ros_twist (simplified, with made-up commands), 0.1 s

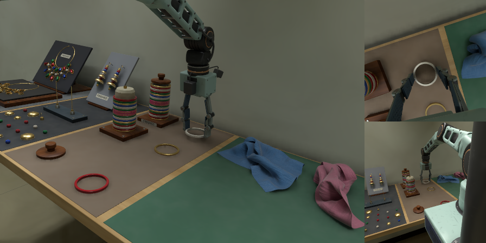R 741 -88 36, 14 -1 -99, -3 -100 1, 71. Base. Camera 14 -524 355, 78 53 -34, 59 -80 9

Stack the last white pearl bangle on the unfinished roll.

twist: {linear: {x: -0.065, y: 0.082, z: 0.167}, angular: {x: 0.00, y: 0.00, z: 0.00}}
gripper: {position: 0.061}
cmd_vel: {linear: {x: 0.000, y: 0.000}, angular: {z: 0.00}}
